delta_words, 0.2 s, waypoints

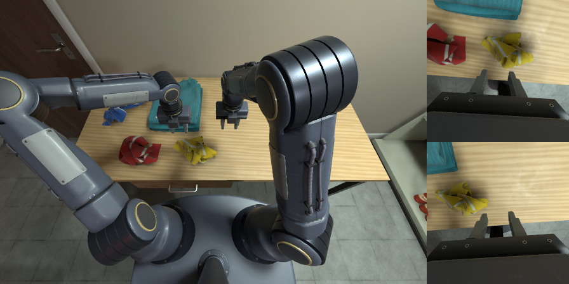R 65 579 405, 0 100 0, 100 0 0, 42. L -135 579 384, 0 100 0, 100 0 0, 42. Base. Head 0 60. Camera 1591, 0 87 49, 100 0 0

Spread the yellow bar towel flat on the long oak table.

R right 9 down 3 near 2 ccw 3 L right 1 down 12 near 2 tipleft 1 B500500500 E500500
